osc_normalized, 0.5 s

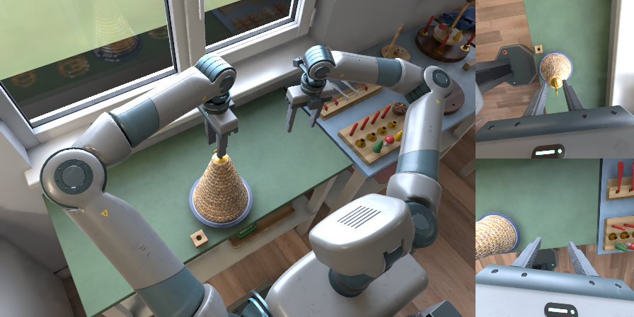R 511 -300 249, -1 1 -100, -26 -97 0, 71. L 510 16 357, 0 0 -100, 100 1 0, 40. Base. Camera 31 286 1131, 45 -32 -83, -53 -85 4

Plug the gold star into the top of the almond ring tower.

[0.000, 0.002, 0.001, 0.000, 0.000, 0.000, -0.11, -0.067, 0.651, 0.085, 0.000, 0.000, 0.000, 0.37, 0.000, 0.000, 0.000]
